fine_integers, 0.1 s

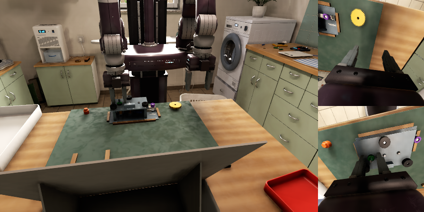R 340 -176 86, 0 0 -100, 0 100 0, 34. L 381 133 147, 0 -2 -100, 1 100 -2, 70. Base. Camera 1026 -135 444, -86 15 -49, 17 99 1
33999,-17611,8594,-30,-31382,-48,3388,38085,13291,14727,-162,-31377,245,7009,0,0,0

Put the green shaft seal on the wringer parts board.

33952,-17605,8418,-21,-31400,-47,3388,38062,13292,14731,-161,-31378,239,7009,9,-3,-1
